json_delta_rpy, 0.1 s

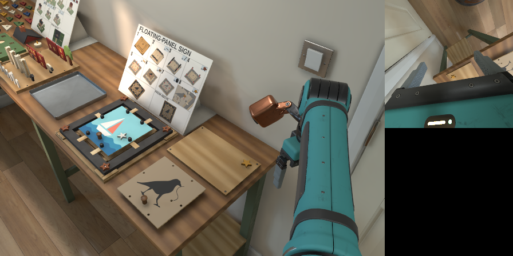R 471 -363 1032, 0 0 -100, 0 100 0, 110. Base. Camera 104 82 1642, 68 -30 -67, -40 -92 0

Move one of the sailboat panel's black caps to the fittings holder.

{"base": {"forward": 18.7, "left": 14.9, "turn_left": 0.1}}
